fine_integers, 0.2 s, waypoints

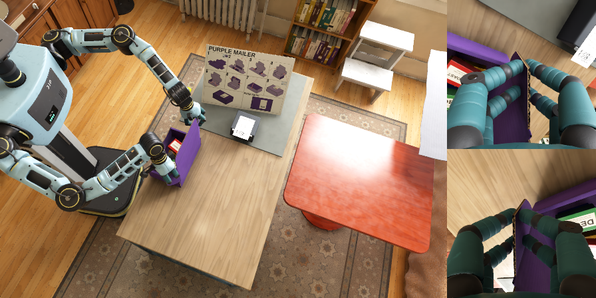R 569 -159 966, 22 -16 -96, -73 62 -27, 0, tips 19 -11 129, 19 4 127, -19 7 128, -19 -7 129. L 628 118 964, 28 6 -96, 92 25 29, 0, tips 19 9 129, 19 -5 128, -19 -7 129, -19 7 128. Base. Camera 787 -531 2094, -2 43 -90, 99 15 5
56918,-15916,96598,-12553,27108,-3636,0,1865,-1051,12912,1857,447,12734,-1857,738,12810,-1857,-729,12864,62825,11766,96409,17814,23292,3239,0,1889,884,12923,1857,-473,12775,-1857,-731,12857,-1857,658,12834,0,0,0

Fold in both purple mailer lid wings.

55614,-14238,96433,-5820,29873,-2481,53,1865,-200,12516,1857,-312,12361,-1857,-511,12214,-1857,569,12215,60967,10822,96340,11904,27632,2219,59,1886,-1304,11515,1857,2501,10490,-1857,2622,10400,-1857,-2476,10424,5,4,0
